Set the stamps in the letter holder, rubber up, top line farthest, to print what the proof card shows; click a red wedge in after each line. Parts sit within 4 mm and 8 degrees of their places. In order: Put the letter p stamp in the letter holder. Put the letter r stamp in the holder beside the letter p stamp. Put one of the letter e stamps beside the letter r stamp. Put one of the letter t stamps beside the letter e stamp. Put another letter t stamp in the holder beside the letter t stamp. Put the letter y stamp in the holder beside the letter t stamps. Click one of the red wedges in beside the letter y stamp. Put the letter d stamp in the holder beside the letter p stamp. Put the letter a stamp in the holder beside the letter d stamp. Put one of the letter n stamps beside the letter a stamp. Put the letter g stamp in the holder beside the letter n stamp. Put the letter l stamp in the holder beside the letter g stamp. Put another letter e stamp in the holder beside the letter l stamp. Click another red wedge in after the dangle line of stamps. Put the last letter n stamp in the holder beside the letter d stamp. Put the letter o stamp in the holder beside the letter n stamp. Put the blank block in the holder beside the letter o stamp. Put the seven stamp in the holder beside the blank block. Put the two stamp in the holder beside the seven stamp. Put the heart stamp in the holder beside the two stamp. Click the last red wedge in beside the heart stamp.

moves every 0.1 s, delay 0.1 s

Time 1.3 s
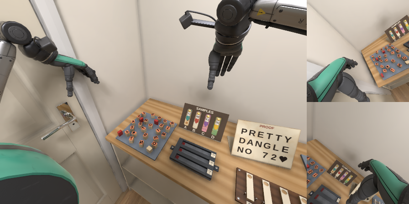C534 R551541345500600500548500588096t515488623i521606624m504606625r487607622l472604602e590516258 L431548356500600500452500412096t515512623i521394624m504394625r487393622l472396602e392562285 E528529

R500478501e495474495 L500478500e502479501
R501480501e496475496 L500480500e502481501
R501482500e496476496 L500481501e503482501
R500484500e497477496 L501483501e504484501
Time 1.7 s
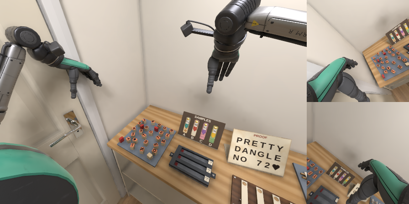C532 R553543349500600500548500588096t515488623i521606624m504606625r487607622l472604602e590514259 L433550360500600500452500412096t515512623i521394624m504394625r487393622l472396602e395563289 E528529

R500488501e498480497 L501488501e504488500
R501496501e499489498 L500495500499500500500e505496502
hold
L501500500500500500500
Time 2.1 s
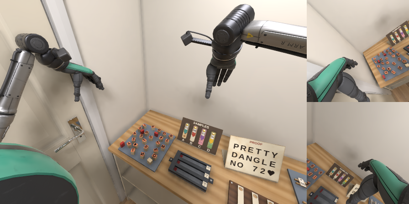C531 R554546351500600500548500588096t515488623i521606624m504606625r487607622l472604602e590514260 L434553362500600499452499412096t515512623i521394624m504394625r487393622l472396602e397566291 E528529

hold
L500498500
E500501
E507514
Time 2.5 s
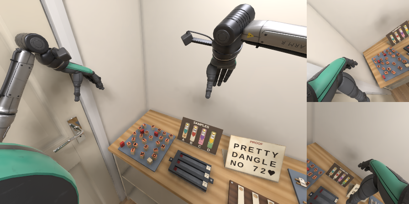C532 R554546351500600500548500588096t515488623i521606624m504606625r487607622l472604602e590514259 L434553362500600500452500412096t515512623i521394624m504394625r487393622l472396602e397566291 E528529

E520538
E532560
E535565
E526549
